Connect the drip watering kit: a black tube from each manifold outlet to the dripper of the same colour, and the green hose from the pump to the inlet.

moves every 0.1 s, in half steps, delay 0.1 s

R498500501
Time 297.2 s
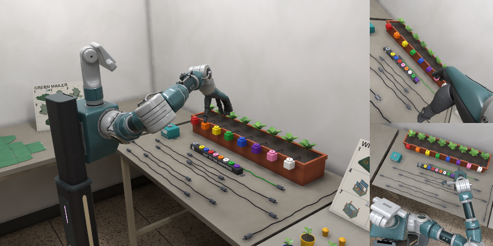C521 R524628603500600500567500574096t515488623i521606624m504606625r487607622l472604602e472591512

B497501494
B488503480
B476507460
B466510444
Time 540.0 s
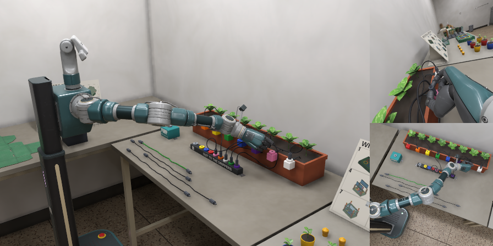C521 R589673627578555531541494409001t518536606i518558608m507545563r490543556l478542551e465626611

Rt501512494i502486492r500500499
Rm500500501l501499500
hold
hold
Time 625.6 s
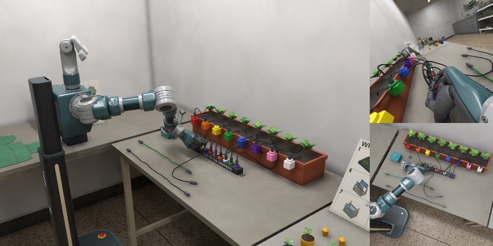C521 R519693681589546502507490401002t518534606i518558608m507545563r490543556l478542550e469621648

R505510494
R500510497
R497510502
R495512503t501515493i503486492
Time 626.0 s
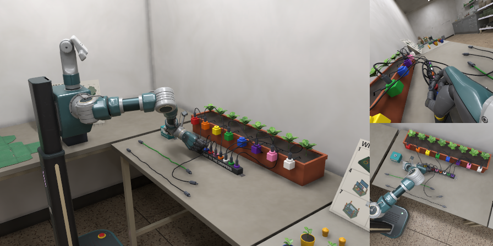C521 R521695679589546502507491401002t518534606i518557608m507545563r490543556l478542550e469622647

R495514503t501517491i503484490
Rt502520489i504481488
R497510502500500503500t502522487i505479486
Rt503524484i505477483
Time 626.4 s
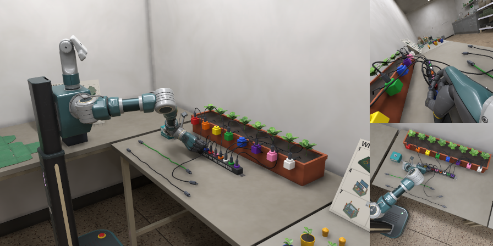C521 R521697680589546502507491401001t519535606i519558608m507545563r490543556l478542550e469623648

R497506502t503526482i506475481
hold
hold
hold
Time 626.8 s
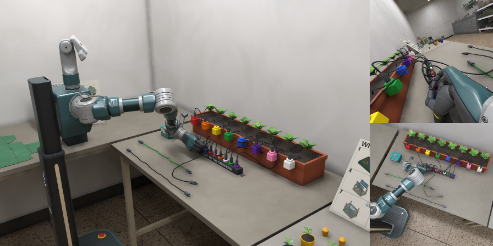C521 R521697679589546501506490401001t519536605i518558608m507545563r490543556l478542550e469623648

R495512506
R494520509
R494526512
R492530513
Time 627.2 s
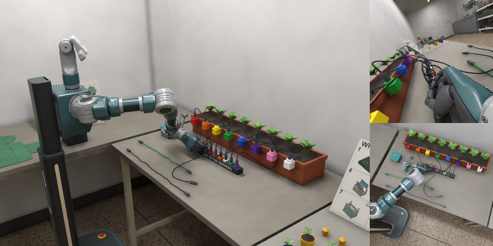C521 R521697680589546501506490401000t520538605i518559608m507545563r490543556l478542550e469624649

R492532513
R491536511t500521486i506472480
R492532510
hold
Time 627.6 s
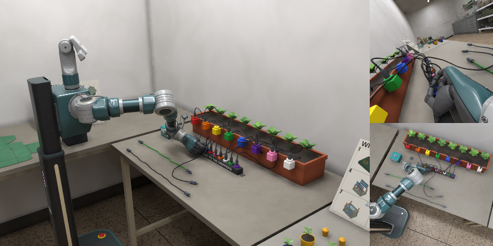C521 R521700681589545501506490401000t523541602i518562609m507545563r490543556l478542550e469626651

hold
R492514503
R494506499
R495496496
R494490495
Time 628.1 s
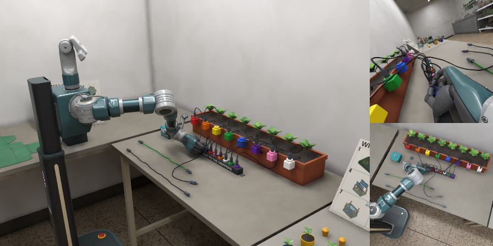C521 R521700681589547501507490401000t522541603i519562609m507545563r490543556l478542550e469626650

R494490495
Rt500519487i506472480
Ri506472479
Rt501521485i507471478
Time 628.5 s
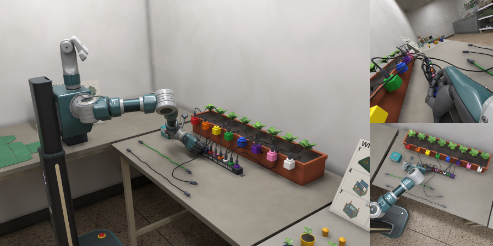C521 R521699681588547502507490401000t521540604i518561609m507545563r490543556l478542550e469625649

hold
hold
R496496498t500519486i506473480m500500501r500500501l500500501
Rt499509495i504484489m500499504r500499502l500500503
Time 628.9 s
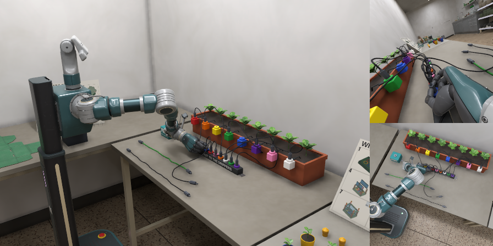C521 R521699680588547502507491401000t521540604i518561609m507545563r490543556l478542550e469624649

Rt497493501i500501497m500499506r500498506l501498507
Rt496486502i499509498m500498508r500496507l501498507
Ri499510499m500499508r500499507
R496498501t498488502i499509500r500500504l500499503
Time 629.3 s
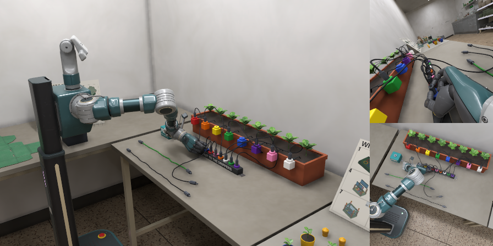C521 R521698680588547502507491401009t518530605i518565607m507543570r490540562l479540557e469624648

R488486501t500496501i500502501r500500502
R477470499500496503500t500499500r500500502
R466452497500488507500i500499500r500500501
R459440494498480514500t500501500
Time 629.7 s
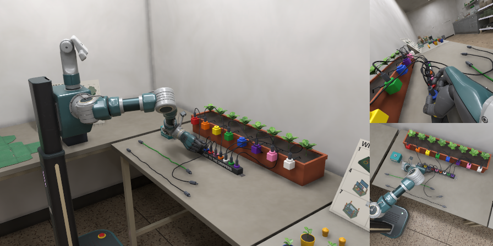C521 R518695680588548503509491401017t517524607i517570608m507543574r490540566l478539559e469622647

R459432494497472520500
R462434495494466523500e490438419
R468440496492464527500e487460402
R473444497490462527500e485486396
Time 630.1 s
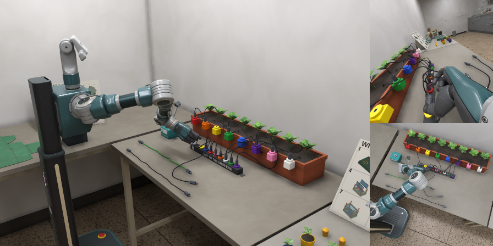C521 R510683680577560519530491405017t517524607i517569608m507543574r490540566l478539559e468610635

R479448498488462525500e482500391
R482450498487462524500e478502403
R484456499486462522500e476508414
R486458500485464520500e477506428
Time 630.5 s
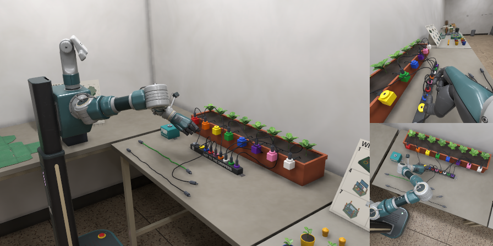C521 R505673680558575531555492417017t517524607i517569608m507543574r490540566l478539559e464608614

R489466498485470518500e479502446
R490472500488476514500e484504460
R493480500491482509500e489510471
R494488502495488506500e495514482
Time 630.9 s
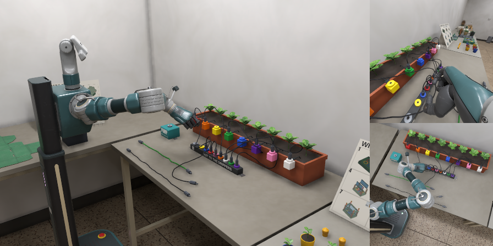C521 R503667679542584534571493430017t517524607i517569608m507543574r490540566l478539559e459608603

R496494501497494502500
R497498500498498501500
hold
hold
hold
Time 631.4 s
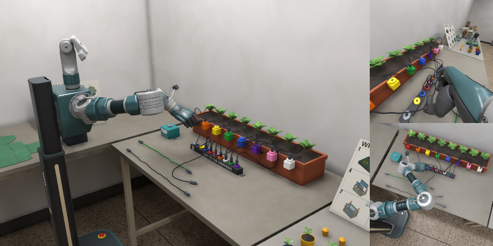C521 R503666679539586534574493433017t517524607i517569608m507543574r490540566l478539559e459610600

B500499500
B499495500
B498489500
B497482500
B496476500
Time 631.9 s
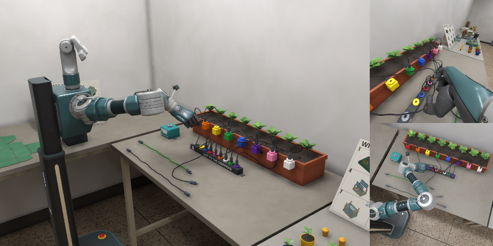C521 R503666677539586534574493433017t517524607i517569608m507543574r490540566l478539559e459610599

B494471500
B493466500
B493461500
B492457501
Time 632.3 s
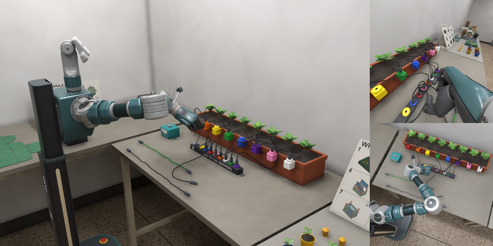C521 R508666666539586534574493433017t517524607i517569608m507543574r490540566l478539559e464610588

B492453501
B491450500
B490447500
B489445500
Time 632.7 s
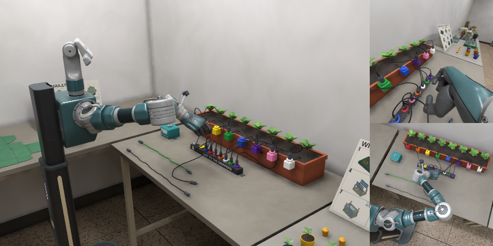C521 R517666648539586534574493433017t517524607i517569608m507543574r490540566l478539559e472610571

B490443501
B490442500
B490442500
B489443500
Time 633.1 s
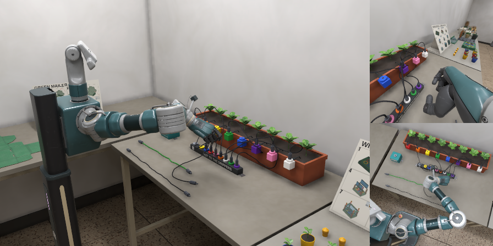C521 R526666627539586535574493433017t517524607i517569608m507543574r490540566l478539559e481610550

B490444501
B490446501
R497498502 B491448500
B491452500
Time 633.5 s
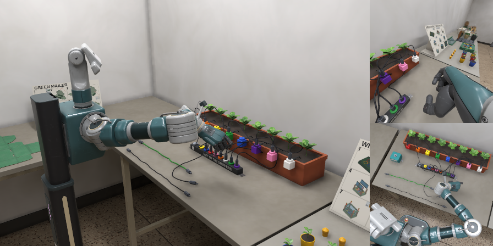C521 R535666606539586535574493433017t517524607i517569608m507543574r490540566l478539559e491610530

B492455500
B492459501
B493463500
B494469500
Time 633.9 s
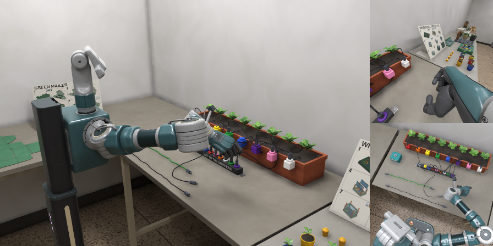C521 R542666590539586535574493434017t517524607i517569608m507543574r490540566l478539559e498610512

B495474500
B496480500
B498485500
B499492500
